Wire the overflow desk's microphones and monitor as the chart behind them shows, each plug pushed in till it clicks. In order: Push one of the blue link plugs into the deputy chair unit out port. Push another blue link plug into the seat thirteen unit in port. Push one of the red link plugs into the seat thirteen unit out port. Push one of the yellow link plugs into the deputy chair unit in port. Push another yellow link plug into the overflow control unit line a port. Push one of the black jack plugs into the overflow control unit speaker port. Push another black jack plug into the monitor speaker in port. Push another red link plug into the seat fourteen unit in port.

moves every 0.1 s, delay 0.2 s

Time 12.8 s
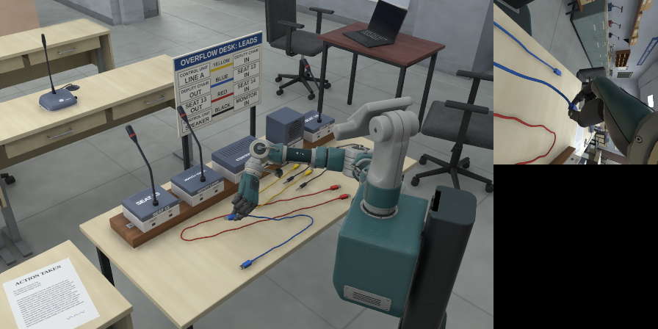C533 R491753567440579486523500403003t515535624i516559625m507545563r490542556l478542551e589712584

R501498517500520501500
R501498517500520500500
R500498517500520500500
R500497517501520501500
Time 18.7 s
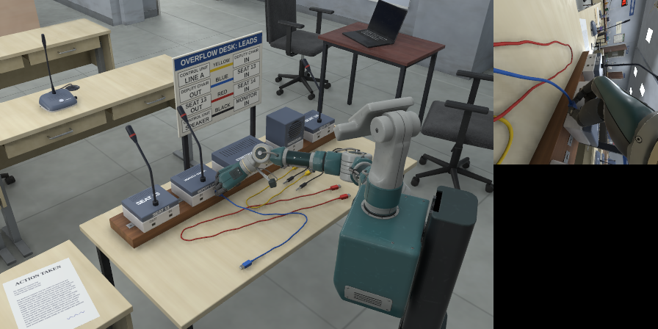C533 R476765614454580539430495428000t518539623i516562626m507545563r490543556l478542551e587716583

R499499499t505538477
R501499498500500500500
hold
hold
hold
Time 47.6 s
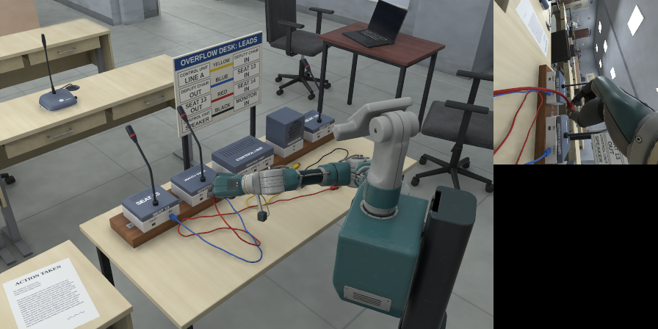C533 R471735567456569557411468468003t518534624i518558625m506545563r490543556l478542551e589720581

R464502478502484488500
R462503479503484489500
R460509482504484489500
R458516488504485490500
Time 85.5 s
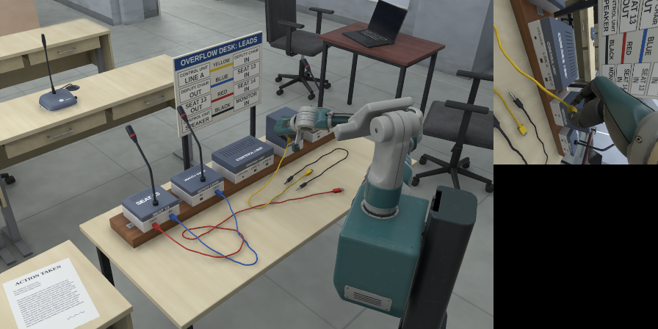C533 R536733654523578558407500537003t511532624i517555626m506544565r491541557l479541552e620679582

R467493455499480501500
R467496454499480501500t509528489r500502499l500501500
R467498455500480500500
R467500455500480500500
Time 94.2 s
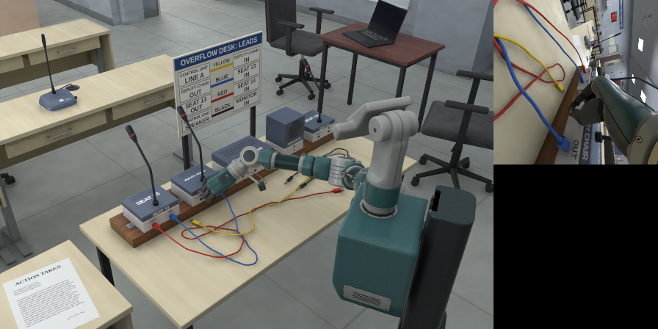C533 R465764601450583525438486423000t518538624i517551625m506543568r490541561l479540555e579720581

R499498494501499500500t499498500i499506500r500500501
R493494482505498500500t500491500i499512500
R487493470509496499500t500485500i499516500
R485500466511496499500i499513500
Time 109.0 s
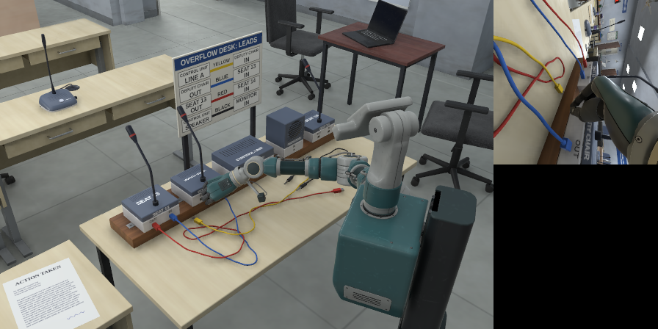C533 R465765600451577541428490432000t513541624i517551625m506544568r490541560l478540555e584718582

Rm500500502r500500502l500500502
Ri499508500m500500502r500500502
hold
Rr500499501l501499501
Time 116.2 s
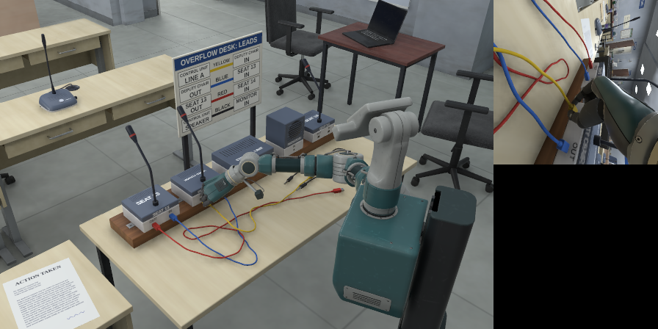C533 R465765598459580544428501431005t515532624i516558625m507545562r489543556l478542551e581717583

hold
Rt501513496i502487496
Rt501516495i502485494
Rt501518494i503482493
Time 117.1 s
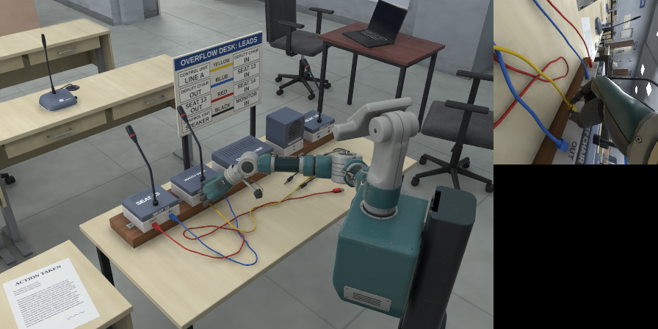C533 R465765600459580544427501431003t517533624i520557626m507545563r489543556l478542551e580717583

R497499506501499501500t504533484i506467481m500500499
R497500506t504535483i507465480
hold
hold
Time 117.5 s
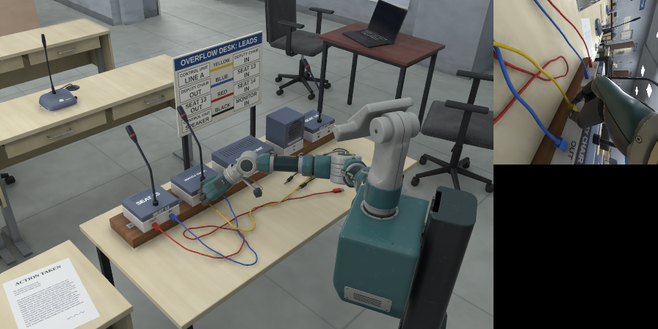C533 R464765600459580543429501430003t517534623i517558625m507545563r489543556l478542551e579717582

hold
R498499505500500500500
R497498507500499500500
R497498508
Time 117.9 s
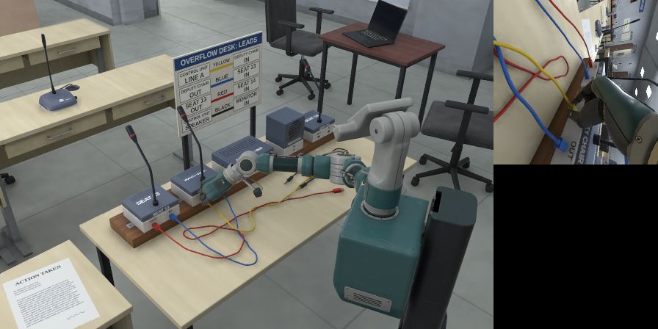C533 R464765600458580543429501429003t517533624i516557625m507545562r489543556l478542551e578717582

R497498509501500501500
hold
hold
hold
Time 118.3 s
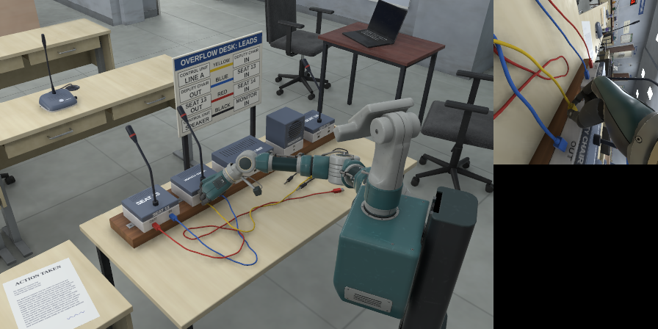C533 R463765601458581541431501428003t517534624i516558625m507545562r489543556l478542551e577718582

hold
R500499504
R500499503t503531485i507468482
Rt502529487i506470484
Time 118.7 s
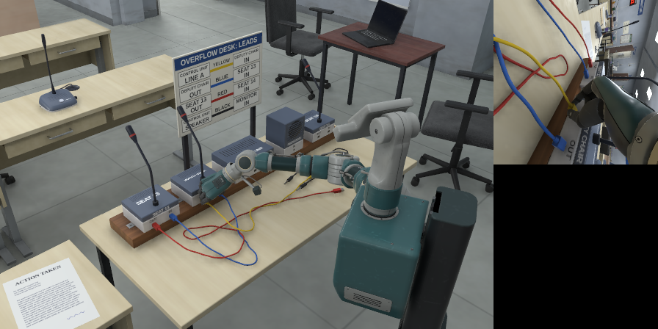C533 R463765601458580542431501428003t517534624i516558625m507545562r489543556l478542551e577718582

Rt502527488i506472485
Rt502526489i505473486
Rt502524490i505473487
Ri505474488
R500499499500500500500
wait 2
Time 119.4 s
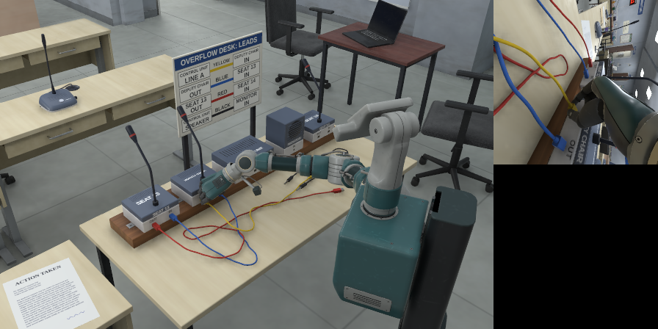C533 R463765602457580542431501428003t517534623i516558625m507545562r489543556l478542551e577718582

hold
R501499498
R501499499500500500500
hold
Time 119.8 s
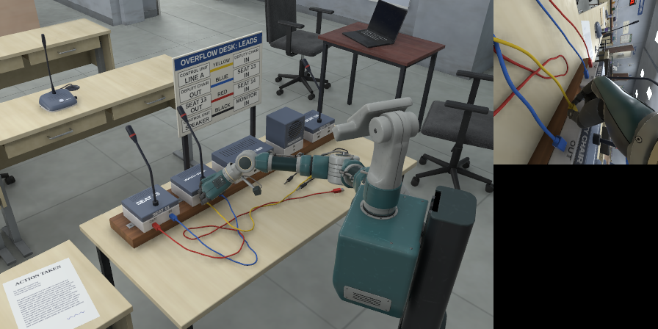C533 R463765601458580541431501428003t517534623i516558625m507545562r489543556l478542551e577718582

hold
Rt502517494i504481492
Rt501505499i501494499
Rt500499500i499500500
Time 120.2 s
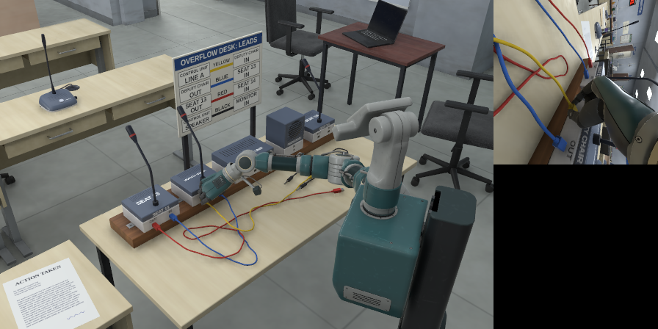C533 R463765601457581541431500428003t516534623i516558625m507545562r489543556l478542551e577718582

Rt499499500i498501500
Rt500499499i499502499
Rt500498499
R500499498t499494500i499507499m500500502r500499502l500499501
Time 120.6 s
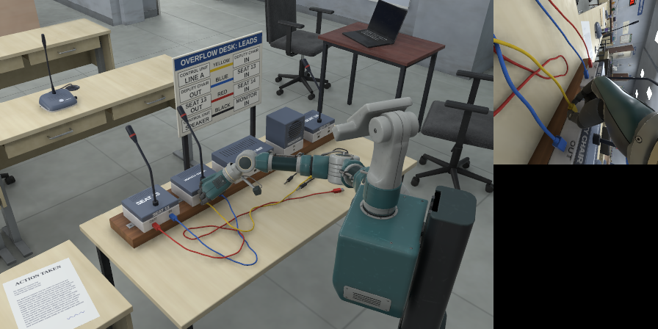C533 R463765601457581541431500428006t517531624i516560626m507545562r489543556l478542551e578718582

Rt499493501i499509500m500500504r500498504l500498504
Rt499495501i499507500m500499508r501496505l501497504
Rr500498506l501499505
Rm499501504r500500504
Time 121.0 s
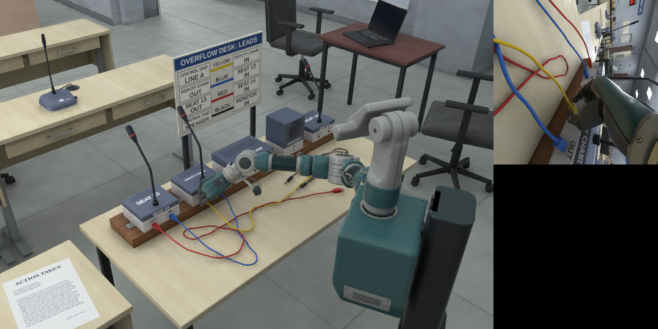C533 R463765601458581541431500428016t516526624i515568625m507545565r490542558l478540553e577718582

Rm499500502r500501503l501500502
R502494498501501500500m500500502r500500502l500500502
R507477494502502501500m500500502r500500502
R515462490502504501500m500500502r500500502l500500502
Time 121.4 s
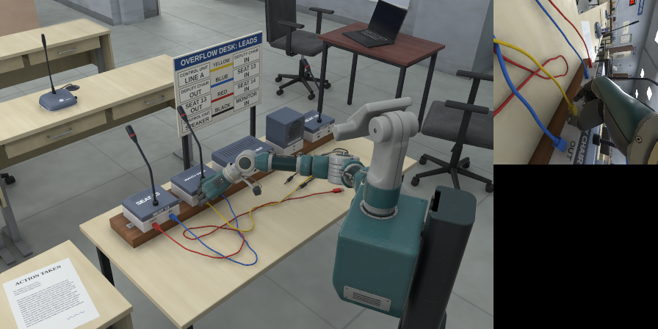C533 R463765601458581541431500428018t515524624i515570625m506544571r490541564l479539557e577718582

R526464482501509500500m500500502
R534478480500514500500
R538491490500518500500m500500502
R539496506500519501500
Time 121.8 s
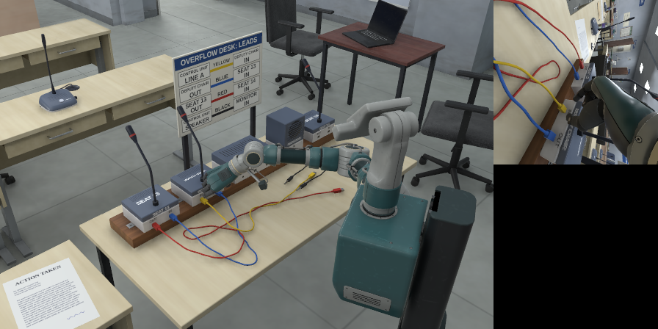C533 R470753597461580547425502434018t515524624i515570625m506544573r490541566l478539559e585712585

R539499519500520500500
R539500524500520500500
R538500528500520500500
R538500530500519501500
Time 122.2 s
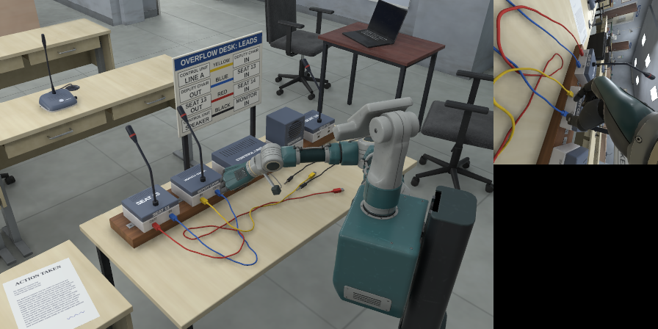C533 R486752600474579555410501457018t515524624i515570625m506543574r490541566l478539559e600705586

R538500531500520500500
R539500531500520500500
R538500532501520500500
R538500532501520500500
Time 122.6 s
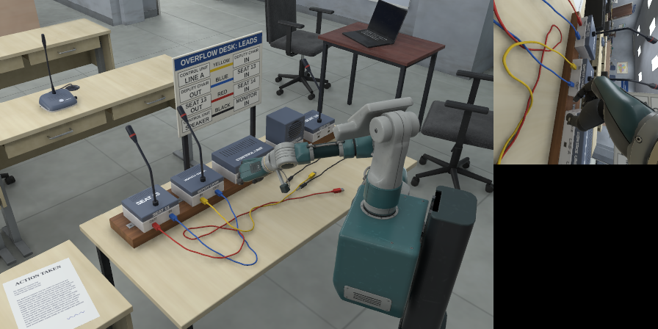C533 R502752613490580560402501483018t515524624i515570625m506543574r490541566l478539559e610696585

R538501532501520500500
R538501532501519500500
R538500532501519500500
R539500532500520500500
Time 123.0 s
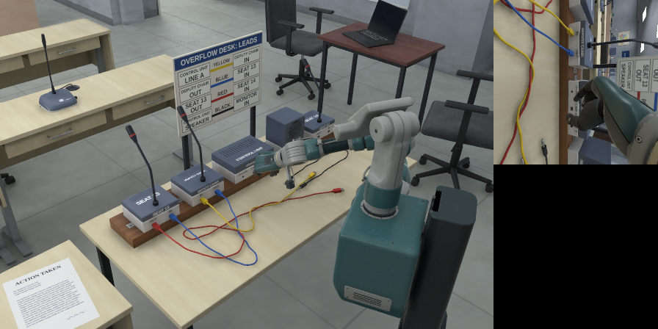C533 R518753626507579561400501510018t515524624i515570625m506543574r490541566l478539559e616687584

R539500532500520500500
R539501533501520500500
R539503533501520500500
R541505534501519500500
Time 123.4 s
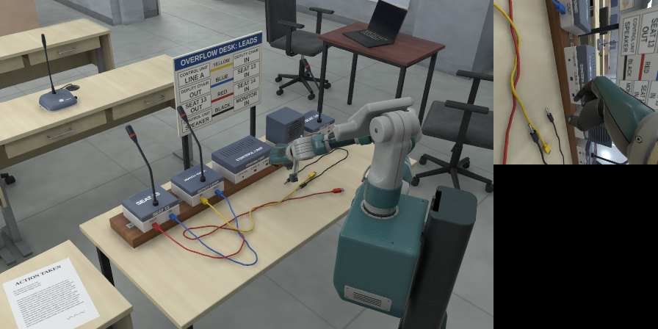C533 R535753640523579557407501536018t515524624i515570625m506543574r490541566l478539559e619680583

R542509534500518500500
R541513532500515500500
R535519525500510499500
R529522518501505499500
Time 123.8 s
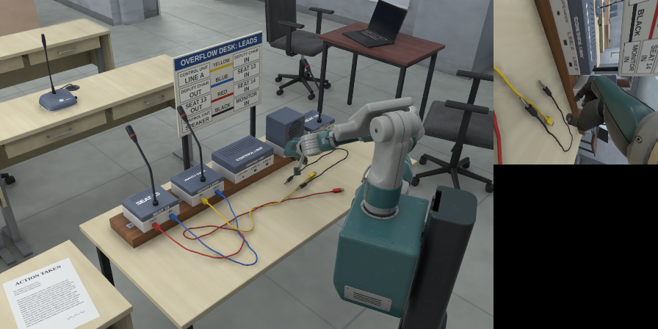C533 R552756654537579549420500559018t515524624i515570625m506543574r490541566l478539559e620678583

R521521511
R515516508
R508509503
hold
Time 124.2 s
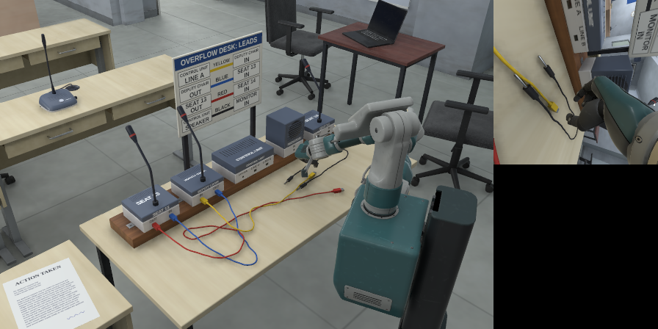C533 R563765661541578547424501565018t515524624i515570625m506543574r490541566l478539559e619679583

hold
hold
hold
R499514497500497501500t499503500i500498500
R498528495500494501500t499504500i500496500
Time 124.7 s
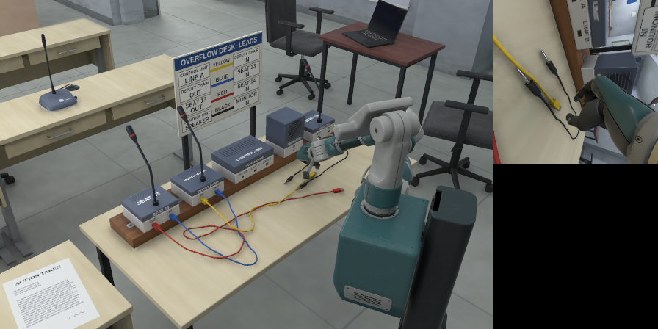C533 R564767661541578547424501565018t515524624i515570625m506543574r490541566l478539559e619680583

R498529495t500504500
R499516498500498501500t501500500i501500500
R497507500t501506499i501494499m500500499r500500499
R496503502t500501500i500499500m499500500r500499500
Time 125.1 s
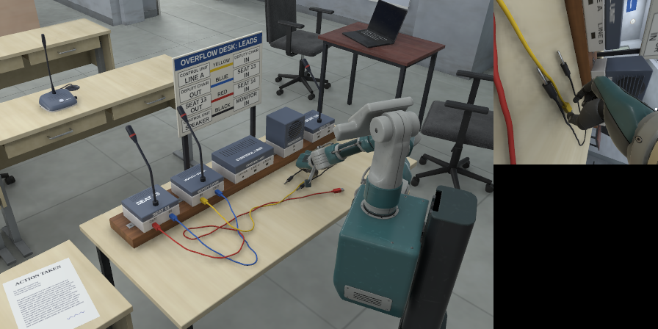C533 R563776661537579549420500561012t515528624i515567625m506543574r490541566l478539559e618685584

R495503503t500505499i500495499m500500499
R496504502t501513496i502487496m500500497r500500498l501500498
R498504500t502522492i503479492r500500497
Rt501516495i502486495m500500497r500500497l501501497
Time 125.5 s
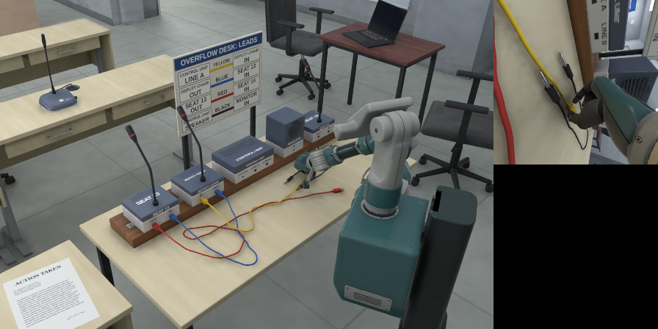C533 R561778662537579549420500560007t515532624i516563624m506543574r490540566l478539559e617688584

R500501499t501511497i501491497m500500497r500500497
Rt501509498i501492498m500500497r500500497l500500498
Rt502506498i501495499m500500497r500500497l500500498
R501501499t501504499i500498500m500500497r500500497l500500498
Rt501502500i500499500m500500497l500501498
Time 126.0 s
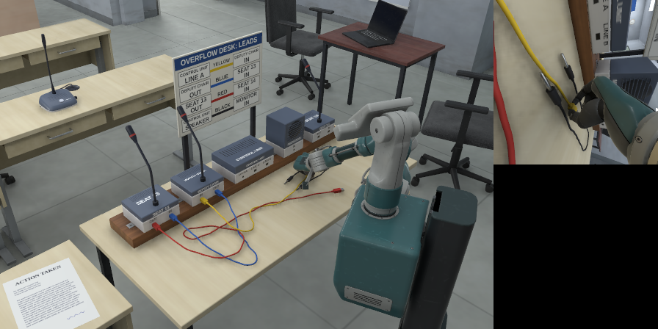C533 R561778662537579549420500560003t515534623i516560624m506544569r490540561l479540556e616690584

R500500498t502507498i501495498m500501498r500501499
R500499497t503516495i503486495r500502499
R499499497t503521492i503481493m500501499l500501499
Ri503481493m500500498r500501499l500501498
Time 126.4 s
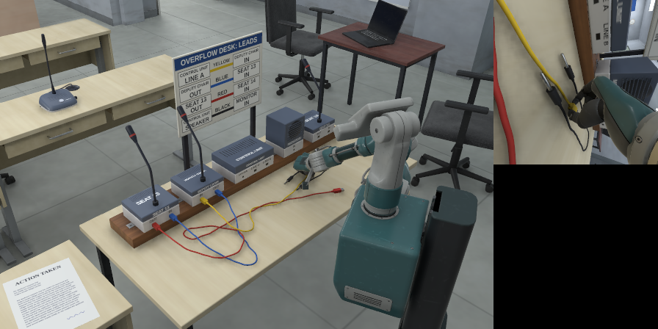C533 R561779662537579549420500560004t515533623i516561624m507544565r490540559l478541553e616690584

R500499498t503521492i503480492m500500498r499501498
Ri504480492
R501497498
R500495498r500501499
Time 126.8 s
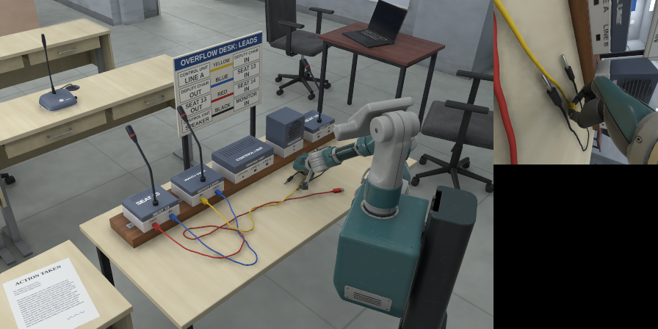C533 R560778662537579549420500560003t515535623i516560624m507545564r490542557l478542552e616690584

R500491498
R500485499
R501485499
R501491499
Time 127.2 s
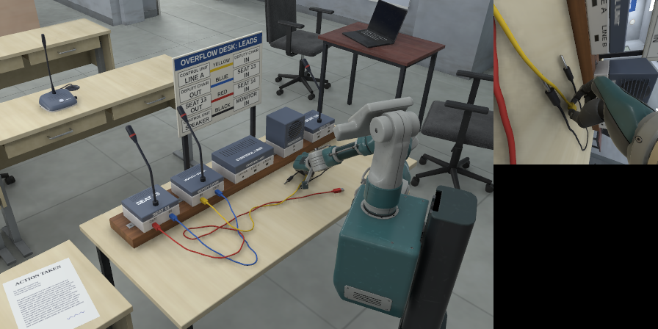C533 R560777661537579549420500560002t515535623i519560624m507545563r490543556l478542551e617688584

Rt505521492i500479491
hold
hold
hold
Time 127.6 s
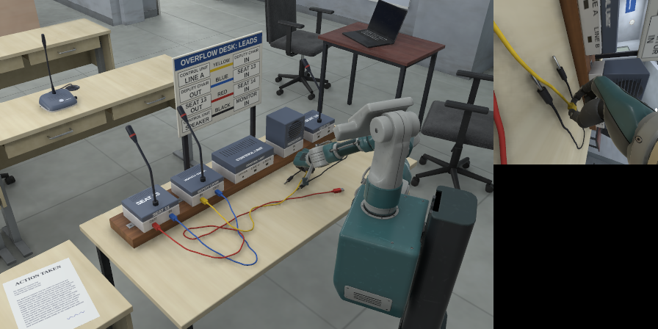C533 R560773661537579549420500560002t515535623i518560624m507545563r490543556l478542551e617686584

hold
R499476498500499500500
R497454496500497500500
R495443492502492500500
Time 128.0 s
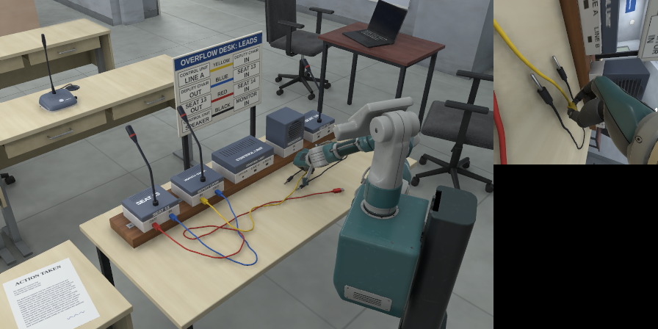C533 R560774661537579549420500560002t517535623i516560624m507545563r490543556l478542551e617686584

R492453487502487500500
R490468484502483500500e511473491
R489483483502482501500t501521492
R489494481503481501500
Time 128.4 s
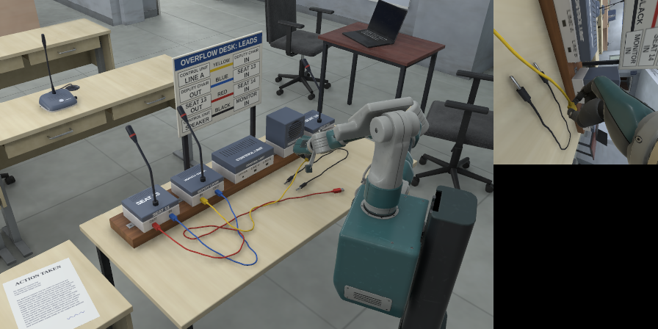C533 R558755659532578554415499552002t517535623i516560624m507545563r490543556l478542551e621672581

R490498481503481501500
R489500481502480502500
R490500483501480502500
R490500484501480501500
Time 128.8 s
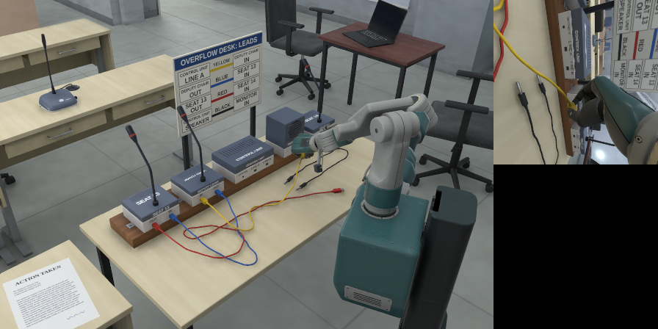C533 R553751653516576563404496528002t517535623i516560624m507545563r490543556l478542551e625666578

R490499485501481500500
R490498487500481500500
R490497489499480499500
R488496489499480499500
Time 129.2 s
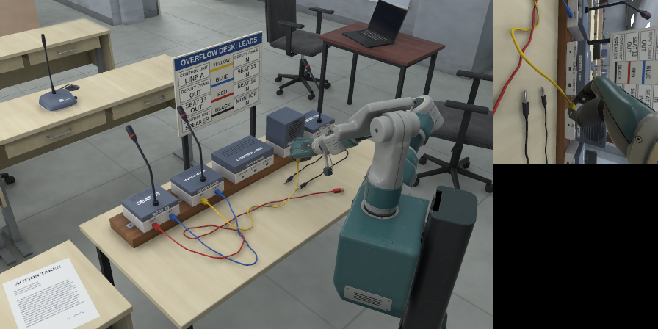C533 R548751646496575566400494501002t517535623i516560624m507545563r490543556l478542551e629667577

R486497488499480498500
R484497486499481498500t501521491
R484498485499481498500
R482497485499481498500
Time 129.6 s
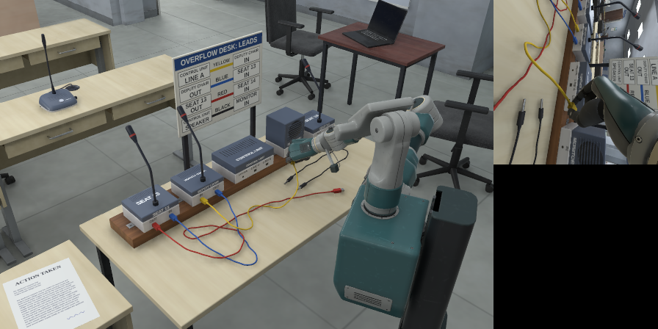C533 R542750642480576562404496473002t517535623i516560624m507545563r490543556l478542551e628667577

R481498485500480498500
R478499487500480498500
R475500491500481498500
R472503501499486498500t500520492
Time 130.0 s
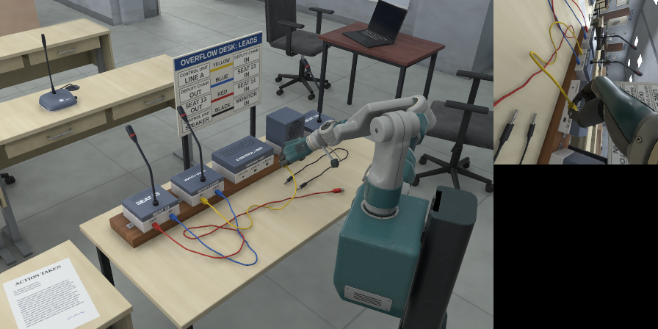C533 R535749636466577554414498449002t516535623i516560624m507545563r490543556l478542551e624668579

R472506511499491498500
R477508516
R483506515
R491502508
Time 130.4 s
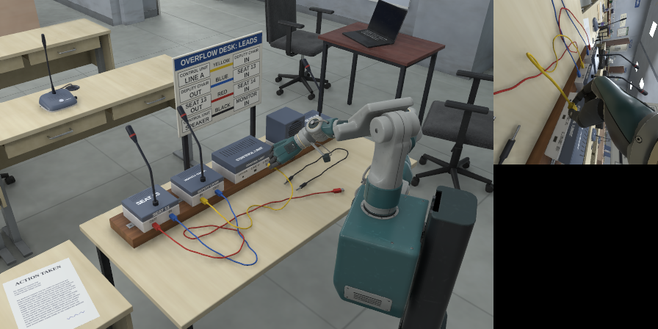C533 R523751636458579545427500432002t515535623i516560624m507545563r490543556l478542551e618682584

hold
R500499499
hold
hold
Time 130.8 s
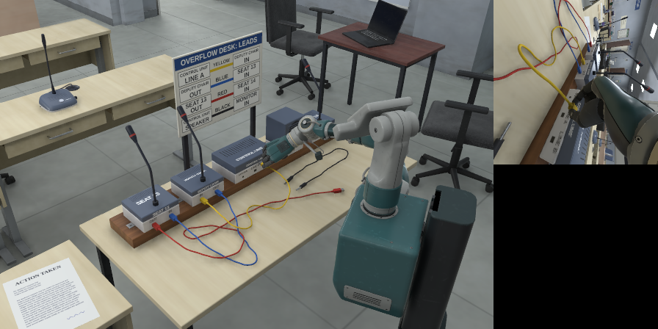C533 R519753641458579544428500431002t514536623i516560624m507545563r490543556l478542551e613693585

hold
hold
hold
R499518502497502502500t504520492
R497536505494504504500e485527500
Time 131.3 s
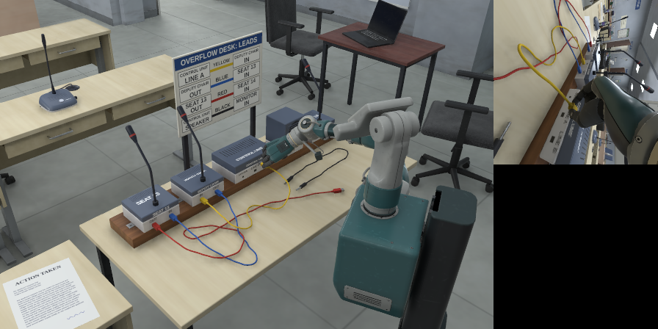C533 R519753641458579545427500431002t514536623i516560624m507545563r490543556l478542551e613693585

R495537506494504504500e482530500
R493519507
R494506505499501501500
R496501503
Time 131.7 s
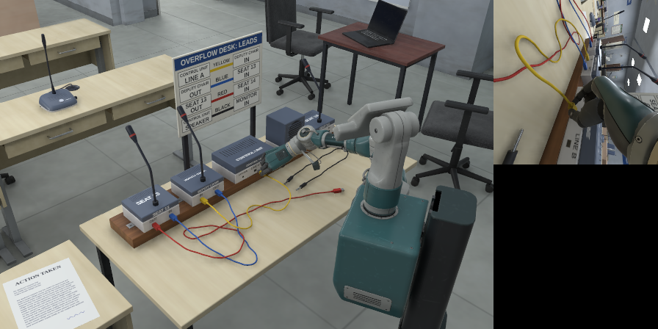C533 R517764643456580541425492435002t515536623i516560624m507545563r490543556l478542551e609700585

R498499501
hold
hold
hold
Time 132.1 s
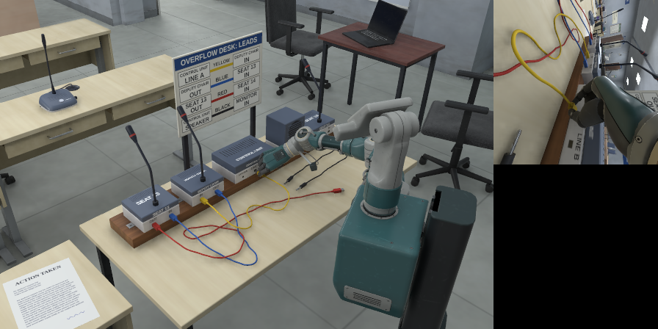C533 R515765645456580541425492435002t515536623i516560624m507545563r490543556l478542551e605704585

hold
R501498499
hold
hold
R501499499
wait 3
R500499499502499499500
R499499499504498499500
R498499500503498499500
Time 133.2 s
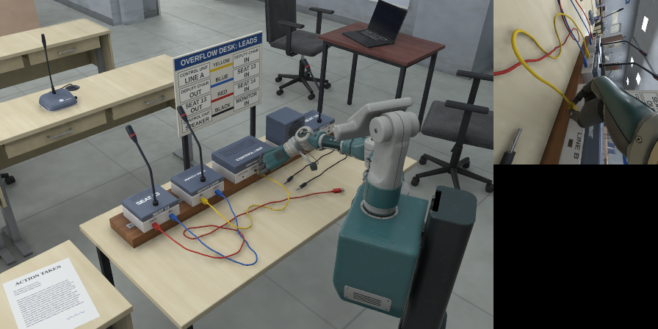C533 R515765645456580541425492435002t515536623i516560624m507545563r490543556l478542551e605704585

R498499500
R498498501
R498498500
R499499500
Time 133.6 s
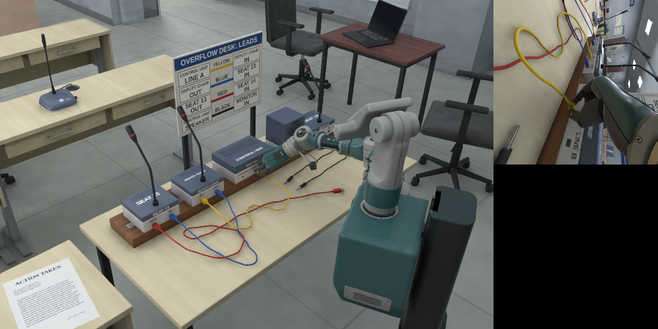C533 R514765646456579543426495433002t515536623i516560624m507545563r490543556l478542551e604705585

hold
R500499499
hold
hold
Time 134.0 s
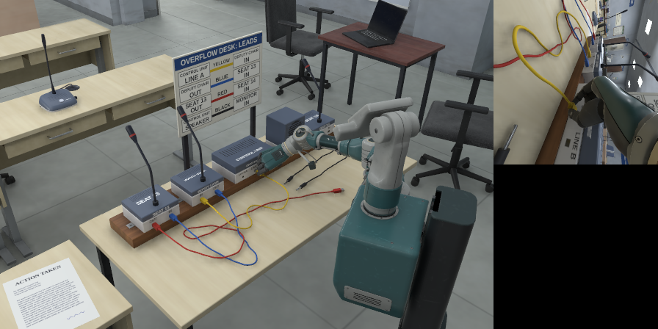C533 R514765646456579542426495433002t516535623i516560624m507545563r490543556l478542551e603705585

R499499500
R499499502t504529486i506470484
R498499503500499500500t504531485i506468483
R497499504t504533484i507466482
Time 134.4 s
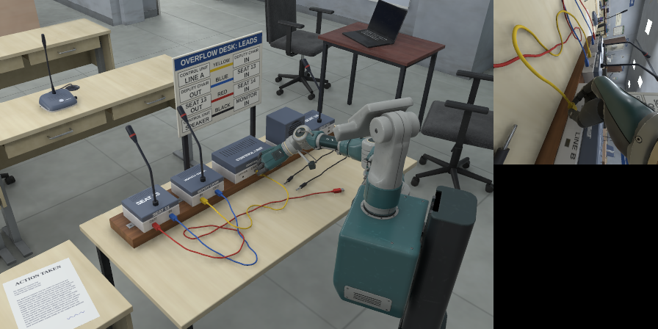C533 R514765646456579542426495433002t516536623i516560624m507545563r490543556l478542551e603705585

R497499504500499500500
R498500503
hold
hold
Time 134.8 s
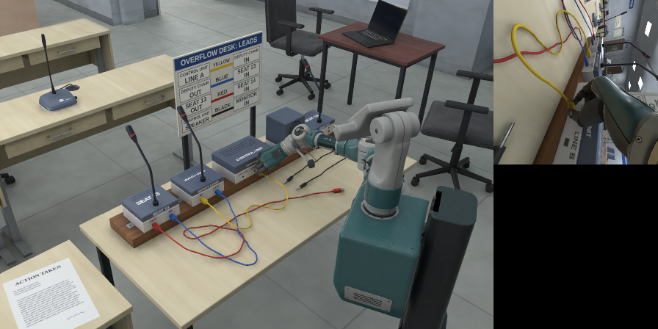C533 R513765648456580541427495432002t516535623i516560624m507545563r490543556l478542551e600707585

R499499502
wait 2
R497499503501500501500
R496499504501499501500
R496500505
R496500505
R496500505501500500500
